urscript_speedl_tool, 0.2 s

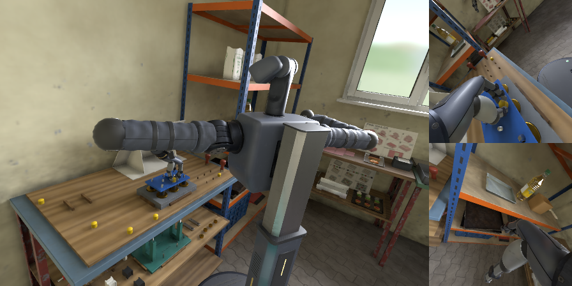R 486 403 1309, 0 100 0, -47 0 88, 96, tips 15 -12 123, 21 106 124, 4 106 125, -13 107 122, -28 104 102. L -130 525 932, 0 100 0, -70 0 -71, 11, tips 15 -33 124, 24 -58 125, 5 -60 125, -10 -42 56, -22 -41 51. Base. Camera 632, 4 33 94, 99 -12 0

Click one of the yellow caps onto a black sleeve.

speedl(in_tool([0.000, 0.000, 0.000, 0.00, 0.00, 0.00]), a=5) # right
rq_move(0) # right
set_thumb([0.000, 0.000, 0.000]) # right
set_index([0.000, 0.000, 0.000]) # right
set_middle([0.000, 0.000, 0.000]) # right
set_ring([0.000, 0.000, 0.000]) # right
set_little([0.000, 0.000, 0.000]) # right
speedl(in_tool([0.000, 0.000, 0.004, 0.00, 0.00, 0.00]), a=5) # left
rq_move(255) # left
set_thumb([0.000, 0.000, 0.000]) # left
set_index([0.000, 0.000, 0.000]) # left
set_middle([0.000, 0.000, 0.000]) # left
set_ring([0.000, 0.000, 0.000]) # left
set_little([0.000, 0.000, 0.000]) # left
set_base([0.000, 0.000, 0.00])
